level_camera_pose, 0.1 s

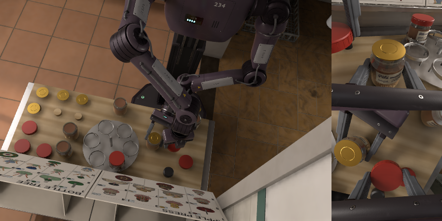R 194 1237 447, 0 100 0, 98 0 21, 58. L 120 1299 479, -40 34 -85, -91 0 42, 57. Base. Camera 2227, 12 90 43, 99 -13 0
R549809362500600500598500521058 L530825370460534415409500542057 B500500500

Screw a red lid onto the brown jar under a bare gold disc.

R544808364500600500577500563045 L530825370460535415410500543044
